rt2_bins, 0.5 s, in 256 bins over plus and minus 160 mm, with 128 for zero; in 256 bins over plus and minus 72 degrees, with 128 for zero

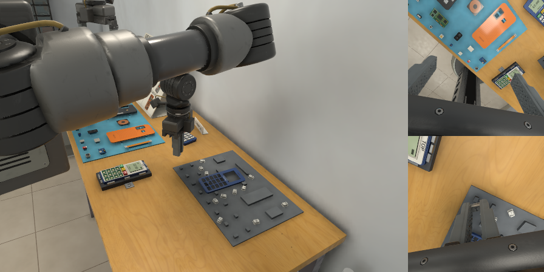R 459 -42 921, 0 0 -100, 87 49 0, 13. L 381 264 1173, 0 0 -100, 39 -92 0, 110. Base. Camera 48 -606 1384, 58 64 -51, 76 -65 5

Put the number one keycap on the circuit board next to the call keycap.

0 35 175 123 128 128 188 231 128 128 128 128 128 128 0 128 128 128
